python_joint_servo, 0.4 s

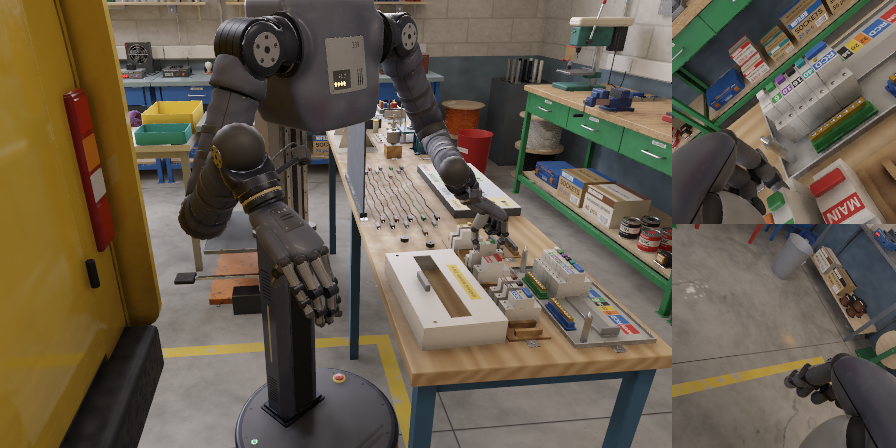R joints 0 25 32 120 38 -95 -12, 428 -436 283, 0 0 -100, 100 0 0, 96, tips 15 -12 123, 21 106 124, 4 106 125, -13 107 122, -28 104 102. L joints 2 36 -44 115 -10 -95 96, 386 246 95, 0 0 -100, -66 -75 0, 24, tips 15 -19 124, 15 -71 125, 6 -44 69, -10 -40 61, -21 -40 55. Torso joints 931. Base. Camera 870 -843 664, -62 67 -41, 73 68 0
right.servo_j([0.007, 0.445, 0.561, 2.096, 0.658, -1.657, -0.202])
right.gripper.move(0.096)
right.move_thumb(0.015, -0.012, 0.123)
right.move_index(0.021, 0.106, 0.124)
right.move_middle(0.004, 0.106, 0.125)
right.move_ring(-0.013, 0.107, 0.122)
right.move_little(-0.028, 0.104, 0.102)
left.servo_j([0.042, 0.622, -0.761, 2.008, -0.172, -1.658, 1.674])
left.gripper.move(0.024)
left.move_thumb(0.015, -0.019, 0.124)
left.move_index(0.015, -0.071, 0.125)
left.move_middle(0.006, -0.044, 0.069)
left.move_ring(-0.010, -0.040, 0.061)
left.move_little(-0.021, -0.040, 0.055)
torso.move(0.931)
base.move(0.000, 0.000, 0.000)

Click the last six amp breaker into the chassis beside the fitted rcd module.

right.servo_j([0.009, 0.445, 0.560, 2.094, 0.658, -1.657, -0.202])
left.servo_j([0.162, 0.627, -0.685, 2.144, -0.060, -1.857, 1.551])
left.gripper.move(0.009)
left.move_thumb(0.016, -0.036, 0.120)
left.move_index(0.017, -0.054, 0.121)
left.move_middle(0.006, -0.044, 0.065)
left.move_ring(-0.010, -0.040, 0.058)
left.move_little(-0.021, -0.041, 0.052)
